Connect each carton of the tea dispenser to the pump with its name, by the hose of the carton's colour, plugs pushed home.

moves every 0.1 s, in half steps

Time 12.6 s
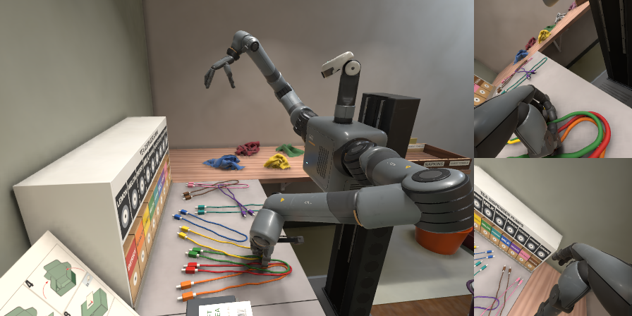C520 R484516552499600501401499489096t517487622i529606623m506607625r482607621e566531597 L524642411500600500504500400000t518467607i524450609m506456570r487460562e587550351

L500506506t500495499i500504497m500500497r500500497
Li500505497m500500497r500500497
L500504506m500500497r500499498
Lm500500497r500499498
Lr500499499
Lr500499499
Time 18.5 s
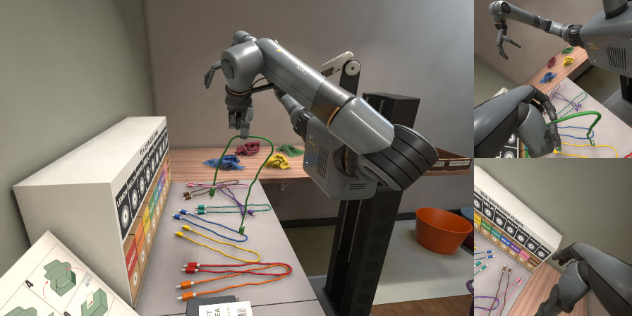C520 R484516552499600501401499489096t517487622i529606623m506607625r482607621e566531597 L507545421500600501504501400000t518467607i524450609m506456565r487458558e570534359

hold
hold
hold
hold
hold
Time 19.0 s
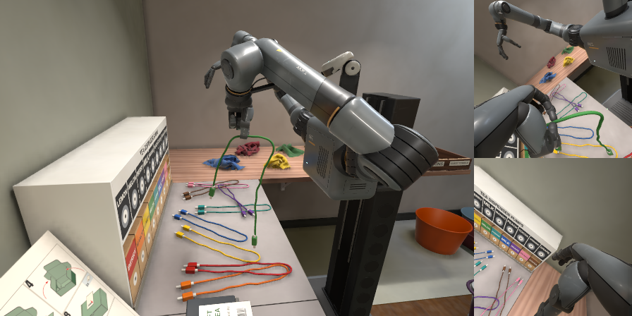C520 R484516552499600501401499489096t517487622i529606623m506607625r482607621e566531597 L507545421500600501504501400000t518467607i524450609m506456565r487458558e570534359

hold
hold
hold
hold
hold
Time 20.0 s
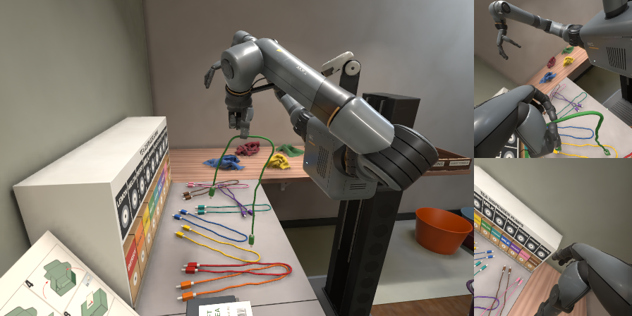C520 R484516552499600501401499489096t517487622i529606623m506607625r482607621e566531597 L507545421500600501504501400000t518467607i524450609m506456565r487458558e570534359

hold
hold
hold
hold
hold
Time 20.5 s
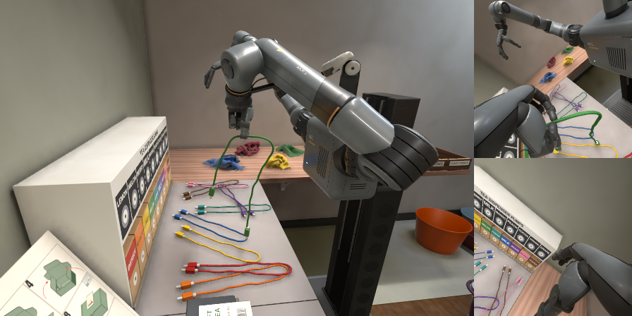C520 R484516552499600501401499489096t517487622i529606623m506607625r482607621e566531597 L507545421500600501504501400000t518467607i524450609m506456565r487458558e570534359

hold
hold
hold
hold
hold
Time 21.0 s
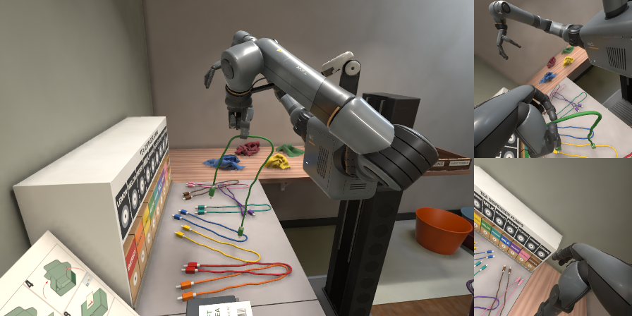C520 R484516552499600501401499489096t517487622i529606623m506607625r482607621e566531597 L507545421500600501504501400000t518467607i524450609m506456565r487458558e570534359

hold
hold
hold
hold
hold
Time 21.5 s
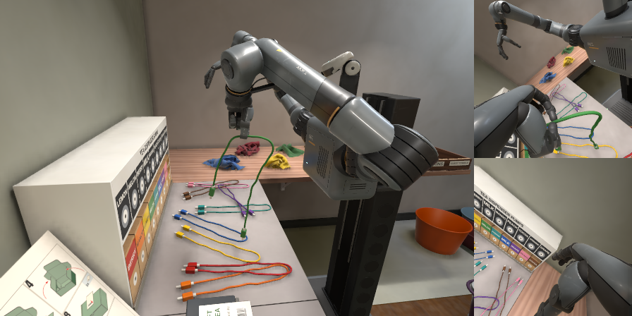C520 R484516552499600501401499489096t517487622i529606623m506607625r482607621e566531597 L507545421500600501504501400000t518467607i524450609m506456565r487458558e570534359

hold
hold
hold
hold
hold
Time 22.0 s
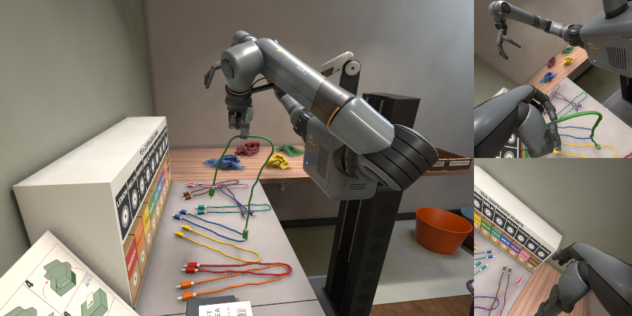C520 R484516552499600501401499489096t517487622i529606623m506607625r482607621e566531597 L507545421500600501504501400000t518467607i524450609m506456565r487458558e570534359

hold
hold
hold
hold
hold
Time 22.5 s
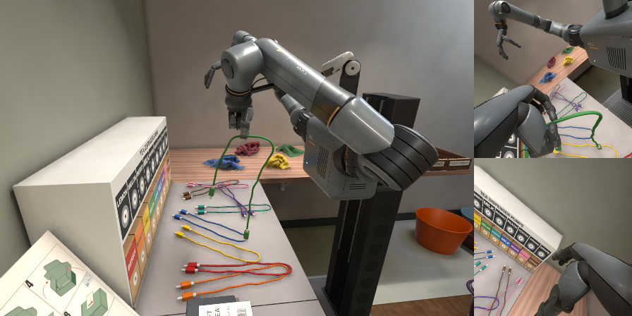C520 R484516552499600501401499489096t517487622i529606623m506607625r482607621e566531597 L507545421500600501504501400000t518467607i524450609m506456565r487458558e570534359

hold
hold
hold
hold
hold
hold
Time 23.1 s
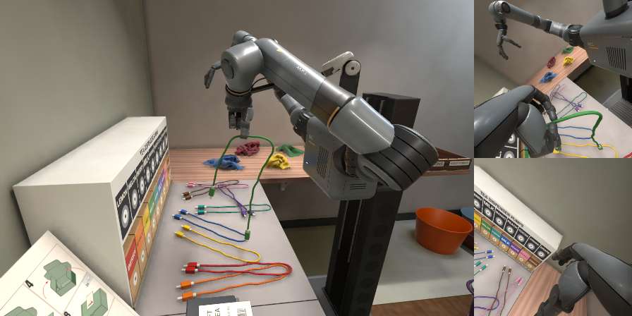C520 R484516552499600501401499489096t517487622i529606623m506607625r482607621e566531597 L507545421500600501504501400000t518467607i524450609m506456565r487458558e570534359

L488502519500504500500
L477504539500508500500e492500503
L467508556500512500500e474500511
L459508568499514501500e460506517
L456508574500516500500e453506524
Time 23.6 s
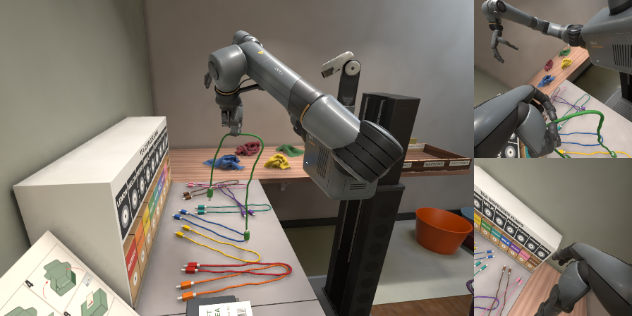C520 R484516552499600501401499489096t517487622i529606623m506607625r482607621e566531597 L500546433500600500495500400000t518467607i524450609m506456565r487458558e559533364

L455508575500516500500
L455508578501516501500
L455508578501516501500
L455508578501516501500
L455508578500516500500e463500542
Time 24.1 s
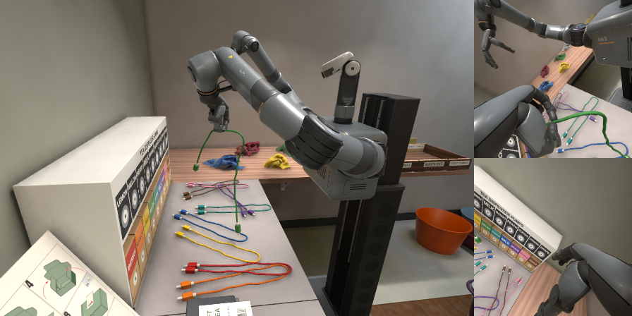C520 R484516552499600501401499489096t517487622i529606623m506607625r482607621e565531596 L488548453501600501479501402000t518467607i524450609m506456565r487458558e540534380

L455508578499518501500
L455508578500518503500
L458514578501518501500
L467520571501520501500
L495534544501526501500
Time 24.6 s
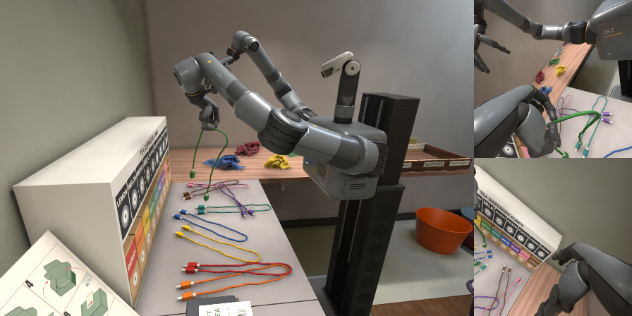C520 R484517552499600501401499489096t517487622i529606623m506607625r482607621e566531597 L478552472500600500462501408000t518467607i524450609m506456565r487458558e528534402

L526548513500532500500e503526467
L549554491500534500500e515532434
L562552481501532501500e520534420
L569548479500530500500e528528417
L573544483499528499500
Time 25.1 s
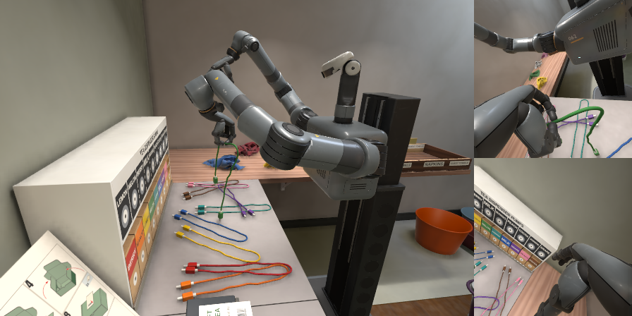C520 R484516552499600501401499489096t517487622i529606623m506607625r482607621e566531597 L493565469499600500437500423000t518467607i524450609m506456565r487458558e529540395

L576538489499528499500
L577536487501526499500
L577536487501526499500
L577536487500528497500e536518438
L577536487499528499500
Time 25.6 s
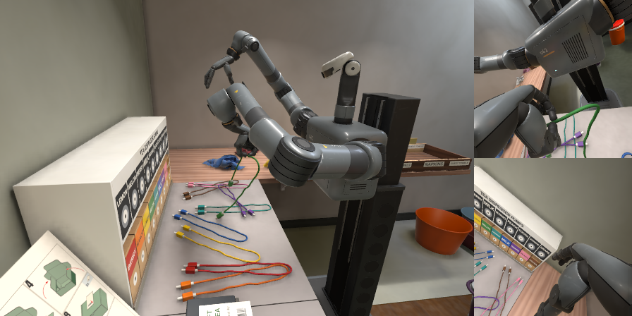C520 R484516552499600501401499489096t517487622i529606623m506607625r482607621e565531596 L514575465500600501419500441000t518467607i524450609m506456565r487458558e533546385

L577536487499526499500
L573540483500528500500
L569542479501528499500
L557548468500520497500e551516436
L542556457499510499500
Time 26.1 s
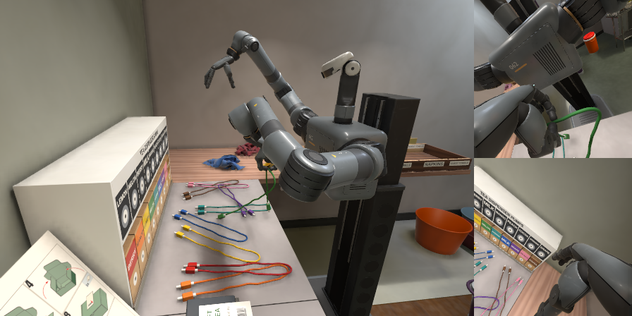C520 R484516552499600501401499489096t517487622i529606623m506607625r482607621e565531596 L532586458500600501408500460000t518467607i524450609m506456565r487458558e537550377

L528560449
L516562444501502499500
L509564446
L508568450
L508572456
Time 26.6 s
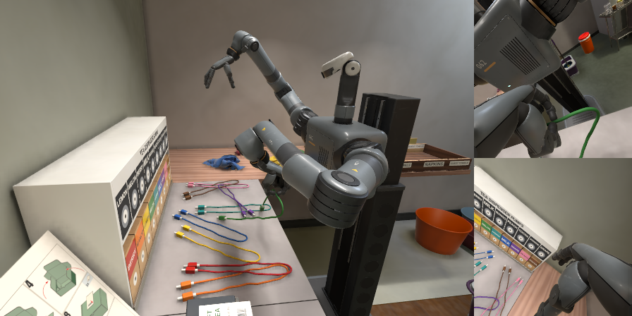C520 R484516552499600501401499489096t517487622i529606623m506607625r482607621e565531596 L536601444500600501408501461000t518467607i524450609m506456565r487458558e550557365

L510574460e575506452
L507576463e568504459
L507578466e568506462
L507580466
L507578466
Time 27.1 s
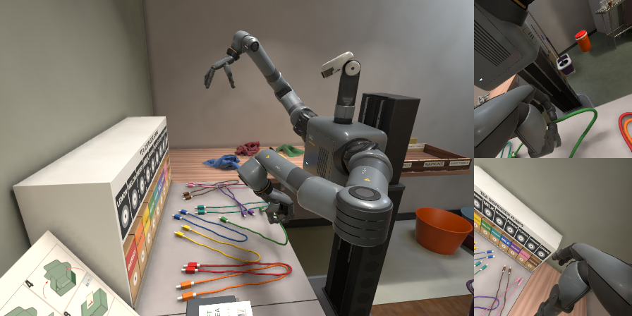C520 R484516552499600501401499489096t517487622i529606623m506607625r482607621e566531597 L539624432501600501408501461000t518467607i524450609m506456565r487458558e560562358

L507576466
L509574467
L506564473
L505550480
L501528490
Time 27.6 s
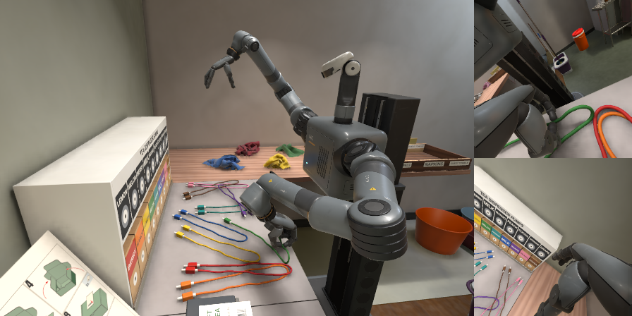C520 R484516552499600501401499489096t517487622i529606623m506607625r482607621e566531597 L541639424501600501408501461000t518467607i524450609m506456565r487458558e566567356

hold
hold
L500502503
hold
hold
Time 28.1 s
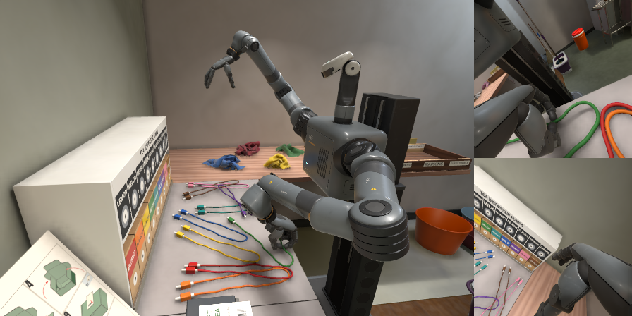C520 R484516552499600501401499489096t517487622i529606623m506607625r482607621e565531597 L541640424500600500408500461000t518467607i524450609m506456565r487458558e567567355

hold
hold
hold
hold
Lt500496499i500503497m500500501r500500501
Lt500501500i501495499m500500504r500501504
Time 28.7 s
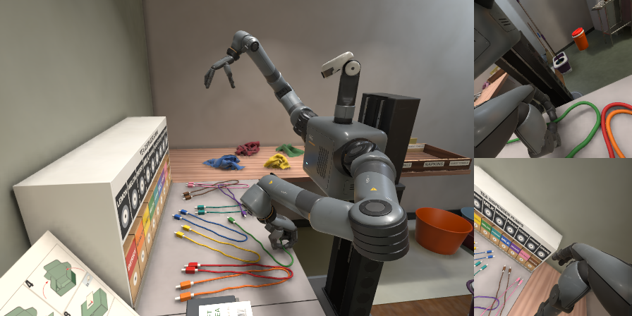C520 R484516552499600501401499489096t517487622i529606623m506607625r482607621e565531597 L541640424500600500408500461000t518467607i524450609m506456565r487458558e567567355

Lt499505501i501486500m500501507r500502507
Lt500508501i502485500m500501508r500502507
Li501488500m500500506r500501505
Lt500503500i500495500
hold
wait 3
